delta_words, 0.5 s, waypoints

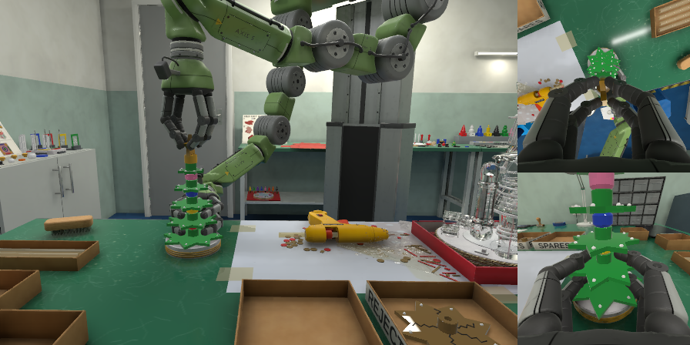R -133 219 618, 4 6 -100, -100 0 -4, 30, tips 18 -23 146, 18 23 146, -18 23 146, -18 -23 147. L -133 52 612, 0 100 0, -94 0 34, 6, tips 19 8 146, 18 -14 147, -18 -9 146, -18 14 147. Base. Camera 270, 0 18 98, 100 -1 0

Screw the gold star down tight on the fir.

R right 1 up 2 away 7 tipnear 2 open 10t500495500i500505500m500505500r500493499 L up 13 ccw 10 open 34t500523499i500484499m500478499r500516499 B500500500
